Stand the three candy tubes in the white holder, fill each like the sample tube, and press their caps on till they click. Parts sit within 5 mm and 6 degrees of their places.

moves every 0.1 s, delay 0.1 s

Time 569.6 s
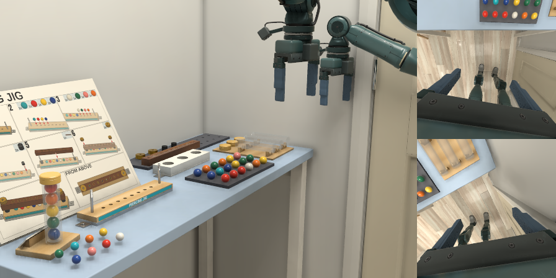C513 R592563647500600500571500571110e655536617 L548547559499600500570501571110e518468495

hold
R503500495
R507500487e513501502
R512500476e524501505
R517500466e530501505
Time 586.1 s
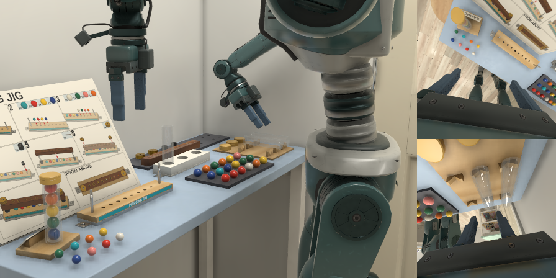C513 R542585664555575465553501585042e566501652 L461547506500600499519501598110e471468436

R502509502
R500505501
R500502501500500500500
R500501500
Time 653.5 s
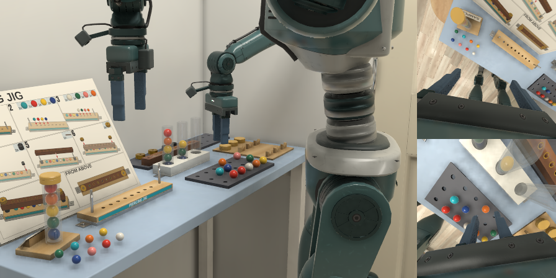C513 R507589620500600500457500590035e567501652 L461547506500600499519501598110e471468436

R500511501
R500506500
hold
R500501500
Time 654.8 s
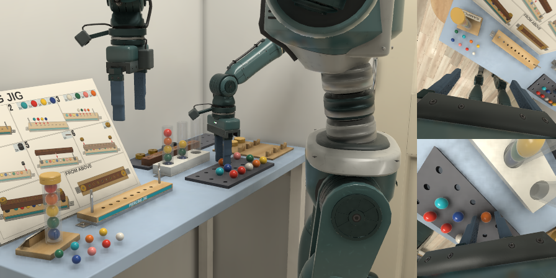C513 R508602620500600500455500589035e565508650 L461547506500600499519501598110e471468436

R500500499500500500482
hold
R500500500
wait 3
R500498500
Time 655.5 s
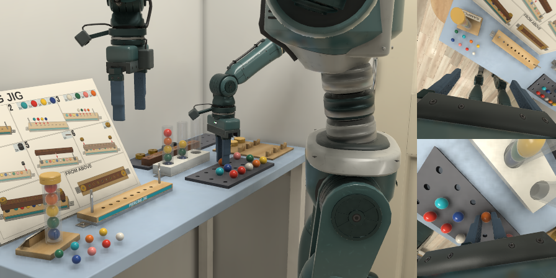C513 R508602620500600500455500589021e565508650 L461547506500600499519501598110e471468436

R500491500
R498481500500500500497
R493468501
R488458501
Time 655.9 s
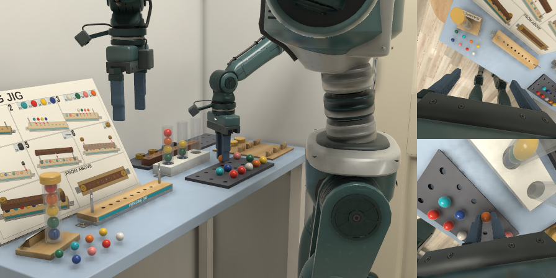C513 R508598620500600500455500589020e566506651 L461547506500600499519501598110e471468436

R480453503
R473452504
R468452505
R466455505e481500500
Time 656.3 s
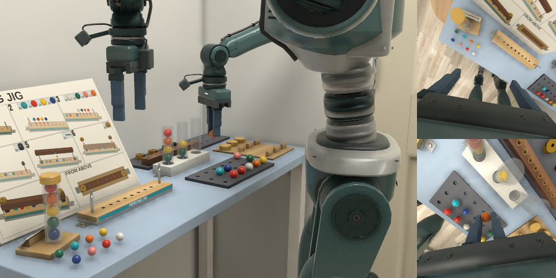C513 R500579621500600500455500589020e565501652 L461547506500600499519501598110e471468436

R461470505
R458487505
R469502504
R484510502
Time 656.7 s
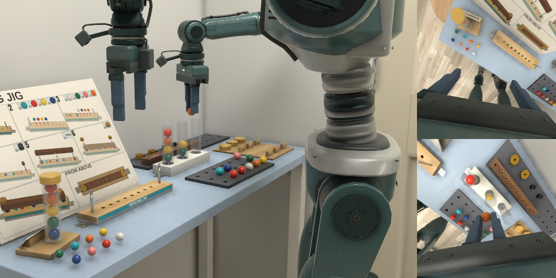C513 R487566623500600499455501589020e554504651 L461547506500600499519501598110e471468436

R496511501
R499507500
hold
R499501500
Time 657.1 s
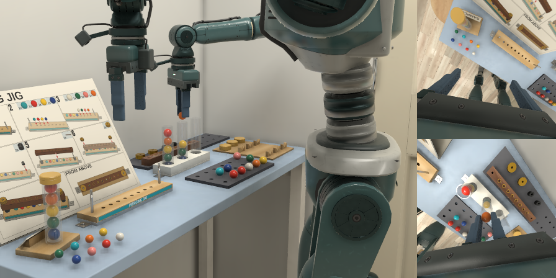C513 R480569623500600500455500589020e551507649 L461547506500600499520501598110e471468436

hold
hold
R500503501
R500506501
R500506501
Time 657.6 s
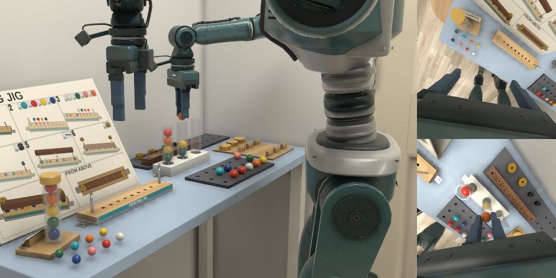C513 R480570623500600500455500589020e551507649 L461547506500600499519501598110e471468436

R500504500500500500512
hold
hold
hold
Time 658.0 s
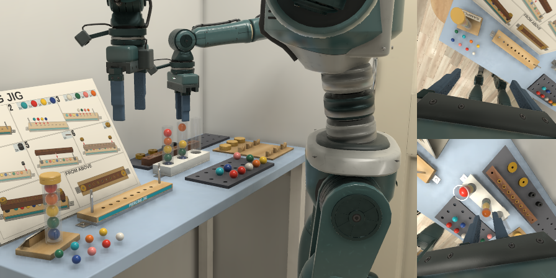C513 R480572624500600500455500589026e550508649 L461547506500600499519501598110e471468436

R500498500
R501492499
R504485496500501500500
R515485486500504500500
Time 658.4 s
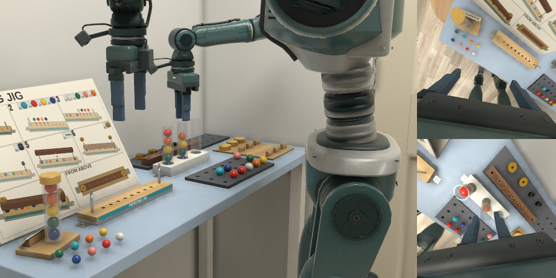C513 R480571624500600500455500589032e551507649 L461547506500600499519501598110e471468436

R526492475500507500503
R534506468500509500500
R536518466500509500500
R536525465500508500500
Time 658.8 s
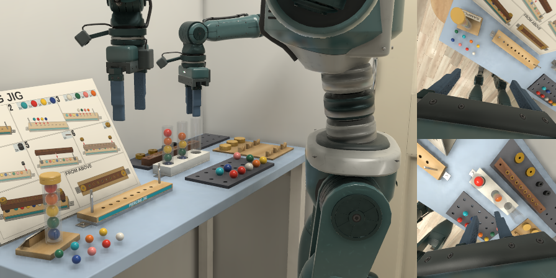C513 R490568615500600500463500593035e556505651 L461547506500600499519501598110e471468436

R536527465499507499500
R536529466499507499500
R534529467499506500500
R530530471500506500500
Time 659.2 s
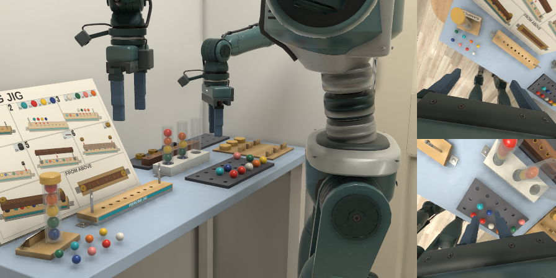C513 R503577602500600500472500596035e559508650 L461547506500600499519501598110e471468436

R523531477500505500500
R513526487
R505519495e498507497
R501511500
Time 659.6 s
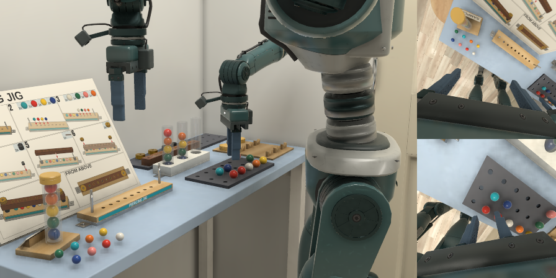C513 R514590591500600500480500598035e560516647 L461547506500600499519501598110e471468436

R500507500
R500503500
hold
hold
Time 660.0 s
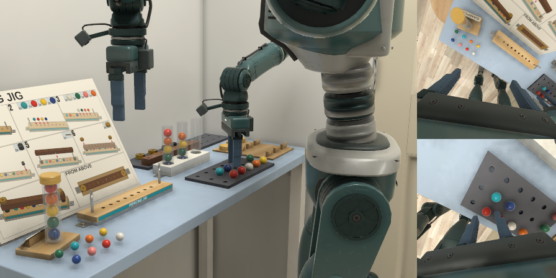C513 R515595591500600500480500598035e560517647 L461547506500600499519501598110e471468436

R500507500
R501514500
R501518500
R500516500
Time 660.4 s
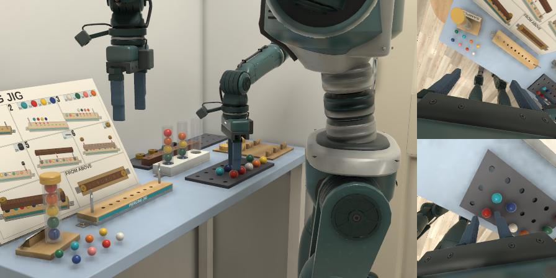C513 R515598591500600500480500598035e560518646 L461547506500600499519501598110e471468436

R500510499
hold
hold
R500500500500500500482
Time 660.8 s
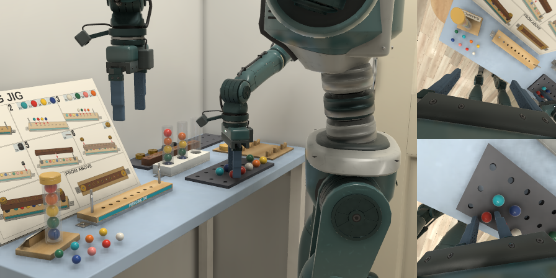C513 R515602591500600500480500598035e559520645 L461547506500600499519501598110e471468436

hold
hold
hold
R500498500
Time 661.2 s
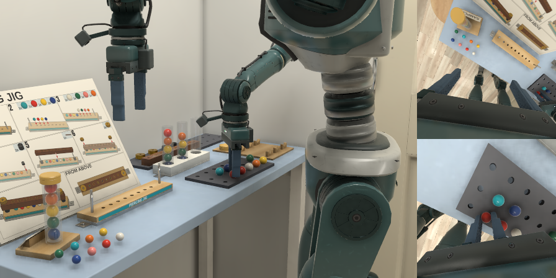C513 R515602591500600500480500598020e559520645 L461547506500600499519501598110e471468436

R500492501
R499485502500500500497
R495475505
R490467509
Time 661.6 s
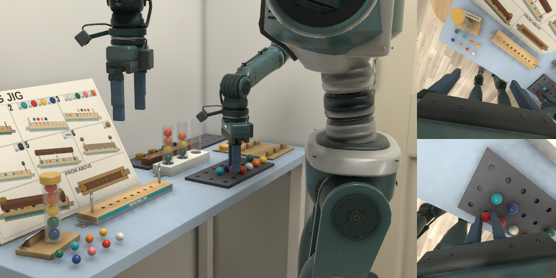C513 R515599591500600500480500598020e560518646 L461547506500600499519501598110e471468436

R482465517
R475467524
R470469528
R469469529
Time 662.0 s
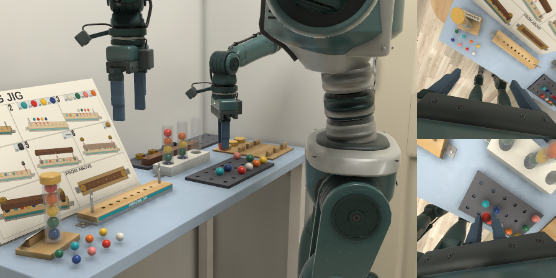C513 R506583599500600500480500598020e560511649 L461547506500600499519501598110e471468436

R469470529
R469470530
R468473530
R468477530
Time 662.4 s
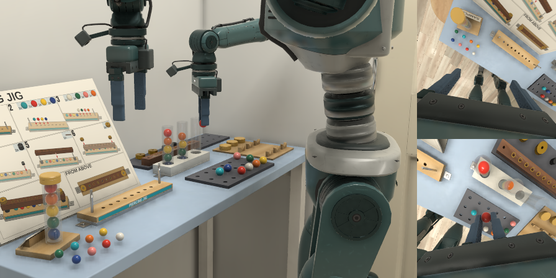C513 R493570611500600499480501598020e557506650 L461547506500600499519501598110e471468436

R469487530
R472498527
R482507517
R492511507
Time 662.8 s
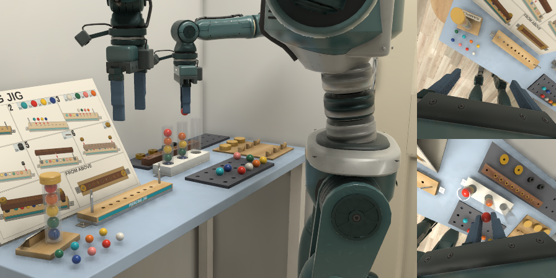C513 R481566623500600499480501598020e552506650 L461547506500600499519501598110e471468436

R498509502
R499506501
hold
hold
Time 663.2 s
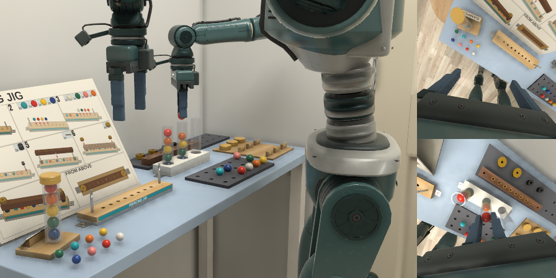C513 R480570624500600499480501598020e551508649 L461547506500600499520501598110e471468436

hold
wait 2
R501503499
R502506499
R502506499
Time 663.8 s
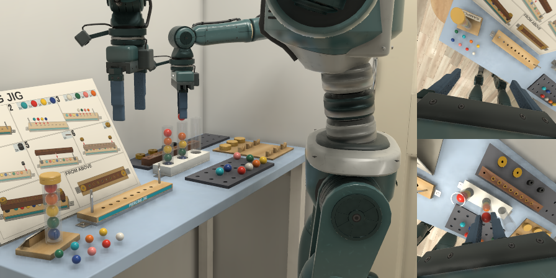C513 R480570623500600500480500598020e551508649 L461547506500600499519501598110e471468436

R500503500500500500512
hold
R500501500
hold
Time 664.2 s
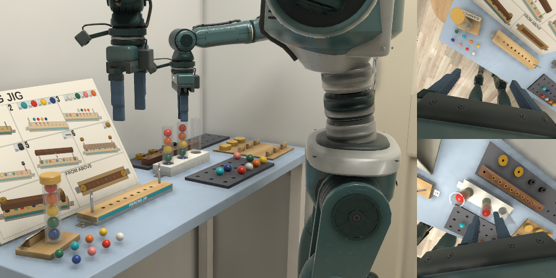C513 R480572623500600500480500598032e551508649 L461547506500600499519501598110e471468436

R500499500
R502491499
R506484496
R519486489
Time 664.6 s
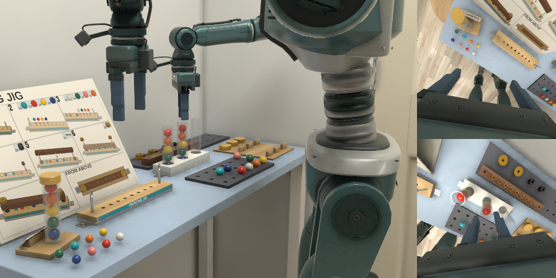C513 R481570623500600500480500598032e551508649 L461547506500600499519501598110e471468436

R532495481500500500503
R540511477
R541526476
R540536476
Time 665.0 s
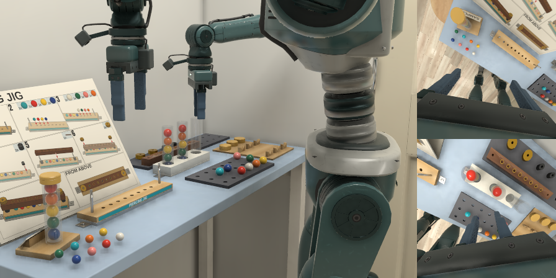C513 R494570615500600500480500598035e558504651 L461547506500600499520501598110e471468436

R538538477e511500500
R533538481
R525537485
R515530490
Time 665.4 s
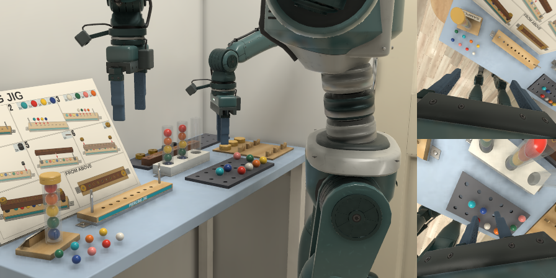C513 R508584608500600500480500598035e564504651 L461547506500600499519501598110e471468436

R506520496
R501512500
R500507500
R500503500
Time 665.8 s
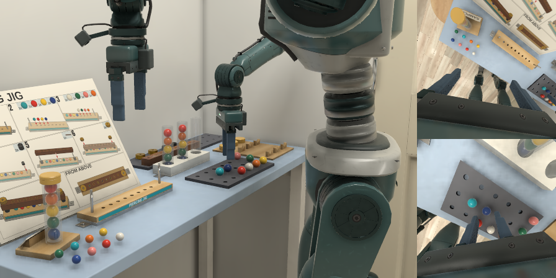C513 R512594605500600500480500598035e564508650 L461547506500600499519501598110e471468436

hold
hold
R499507500
R499515500
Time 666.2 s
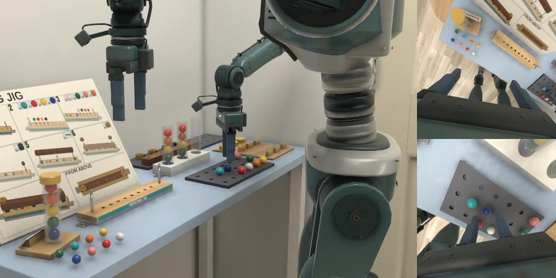C513 R512595605500600500480500598035e564509650 L461547506500600499519501598110e471468436

R500518500
R500516500
R500509501
R500504500
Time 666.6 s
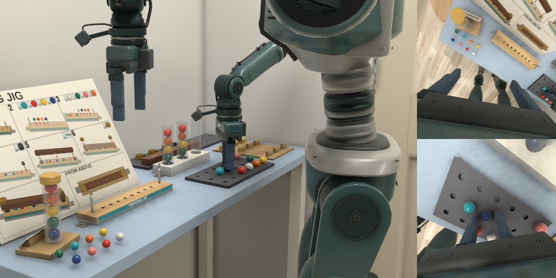C513 R511602605500600500480500598035e563512649 L461547506500600499519501598110e471468436

hold
R500500499500501500482
hold
hold
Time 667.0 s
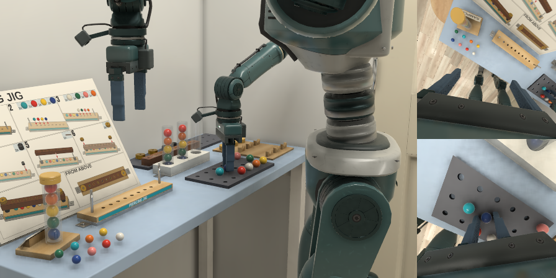C513 R511602605500600500481500598025e562513649 L461547506500600499519501598110e471468436

hold
R500499500
R500492501
R499483502500500500497
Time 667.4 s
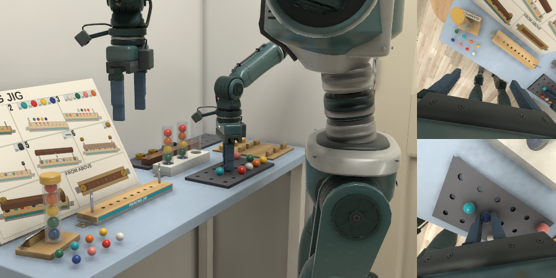C513 R511602605500600500481500598020e562513649 L461547506500600499519501598110e471468436

R496472506
R492463512
R486460521
R481461529
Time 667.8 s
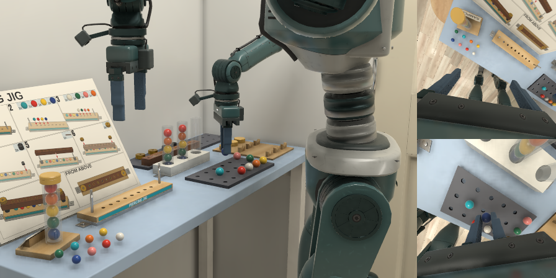C513 R509589609500600500481500598020e564506651 L461547506500600499519501598110e471468436

R478462533
R477462534
R477464535501500500500
R477468536
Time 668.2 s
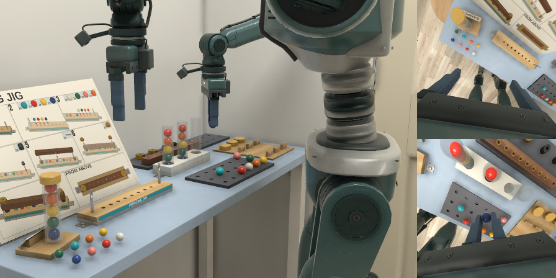C513 R500573622500600500481500598020e566498652 L461547506500600499519501598110e471468436

R476481536
R477494534
R485505523
R493510511
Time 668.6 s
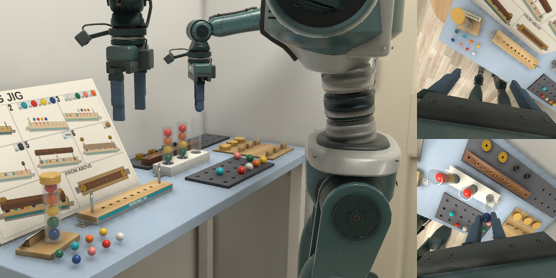C513 R491566636500600500481500598020e564498652 L461547506500600499520501598110e471468436

R498509504
R499506501
R499504500
R500502500
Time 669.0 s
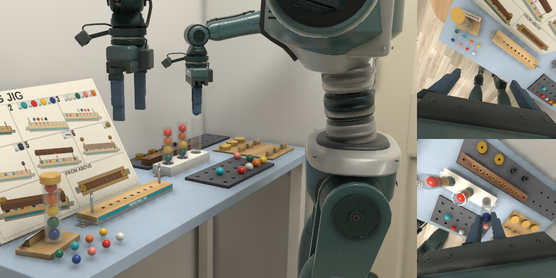C513 R490569638500600500481500598020e562500652 L461547506500600499520501598110e471468436

hold
hold
R500500500
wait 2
R499503500
R498506500
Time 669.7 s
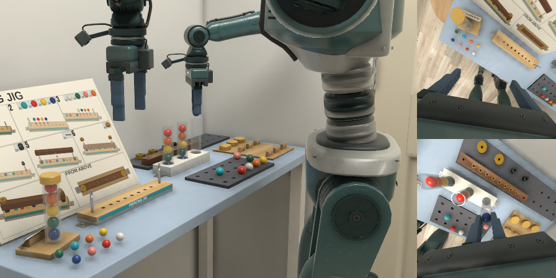C513 R490570638500600500481500598020e562500652 L461547506500600499519501598110e471468436

R499506500
R500503500500500500512
R500501500
hold
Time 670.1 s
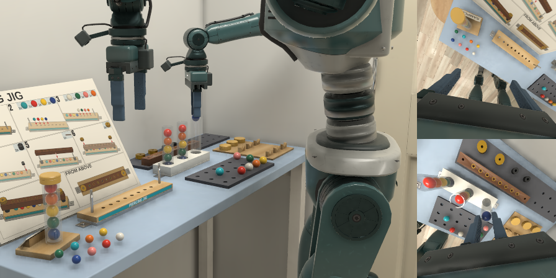C513 R489572638500600500481500598028e561501652 L461547506500600499519501598110e471468436

hold
R500499500
R501493500
R504487500
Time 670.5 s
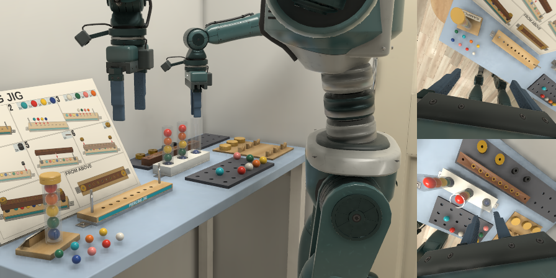C513 R489571638500600500481500598032e561501652 L461547506500600499519501598110e471468436

R517485497500500500503
R530490494
R540503492
R544516491
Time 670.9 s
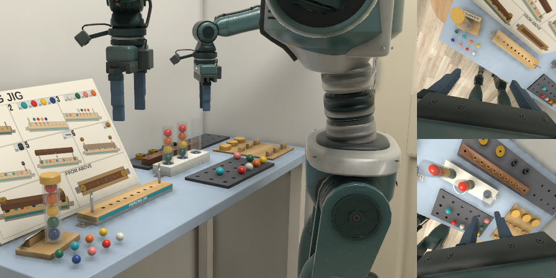C513 R498567637500600501481499598035e567495653 L461547506500600499520501598110e471468436

R544525491
R542529492
R541531492
R540532492
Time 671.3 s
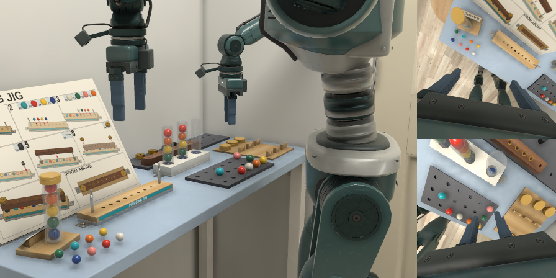C513 R513576634500600501481499598035e577485652 L461547506500600499519501598110e471468436

R533532493
R524531495
R512525498
R504518499
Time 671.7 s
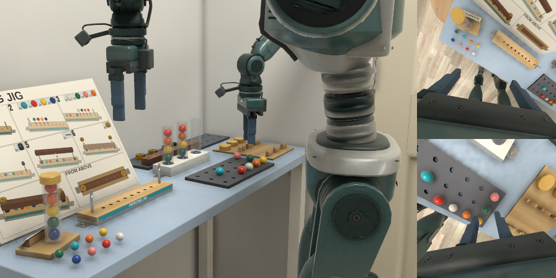C513 R527589631500600501480499598035e578483652 L461547506500600499519501598110e471468436

R501510500
R500506500
hold
hold
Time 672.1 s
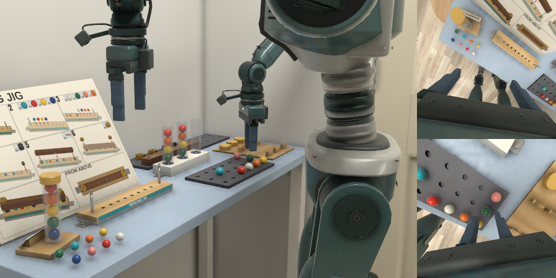C513 R528595631500600500480500598035e577486652 L461547506500600499519501598110e471468436

hold
R500507500
R500514500
R501518500499499500500
R501516500
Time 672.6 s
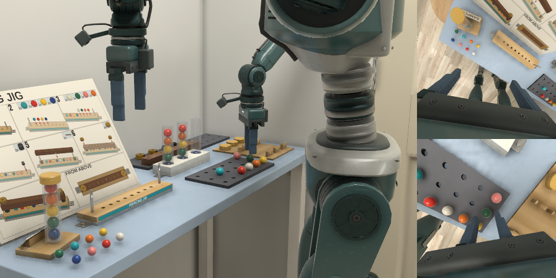C513 R528598631500600500481500598035e576489652 L461547506500600499519501598110e471468436

R500510500500500500500
hold
hold
R500499500500500500482
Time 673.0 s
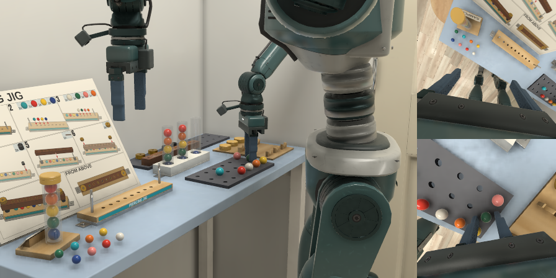C513 R528602631500600500480500598035e575492652 L461547506500600499519501598110e471468436

hold
R500500500
hold
hold
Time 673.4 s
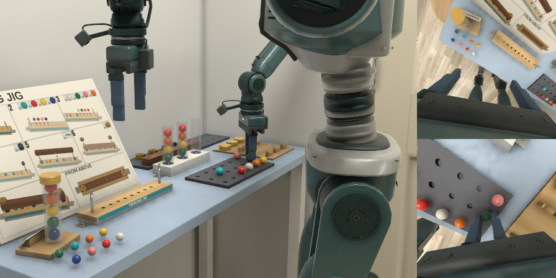C513 R528602631500600500480500598021e575492652 L461547506500600499519501598110e471468436

hold
R500499500
R500492500500500500497
R498483500
R493471501500500500497
R486463502500500500497
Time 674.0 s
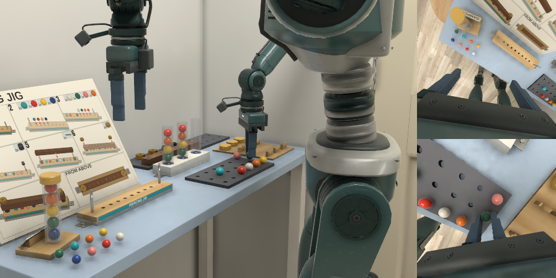C513 R528599631500600500480500598020e576490652 L461547506500600499519501598110e471468436

R475460506500500500497
R466461507
R461462508
R460463507500500500497
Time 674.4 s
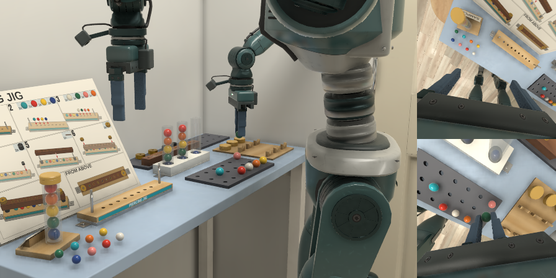C513 R519583633500600500480500598020e577484652 L461547506500600499519501598110e471468436

R459465508500500500497
R458469508500500500497
R456481509e472524501
R459494508500500500497
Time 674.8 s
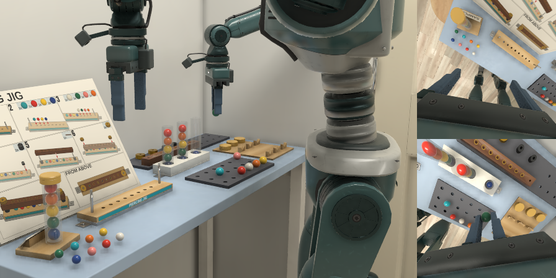C513 R502568636500600500480500598020e572491653 L461547506500600499520501598110e471468436

R472505505501500500497
R488511502
R496510501
R498506501
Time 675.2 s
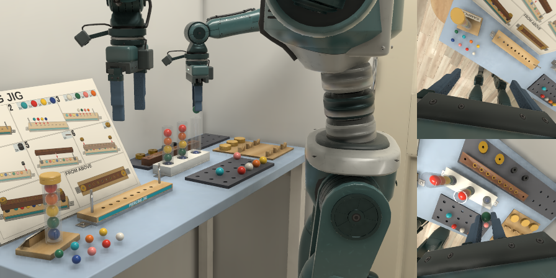C513 R490567638501600500480500598020e562499652 L461548506500600499519501598110e471468436

R499503500
hold
hold
hold
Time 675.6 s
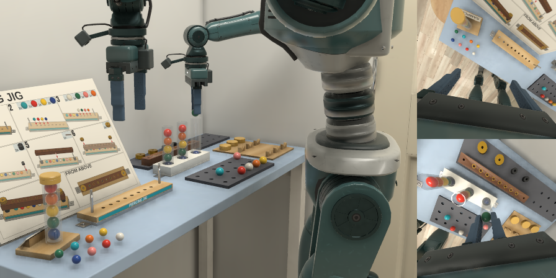C513 R489570638500600500480500598020e562500652 L461547506500600499520501598110e471468436

hold
R500503500
R501505500
R501505500
R501503501500500500512
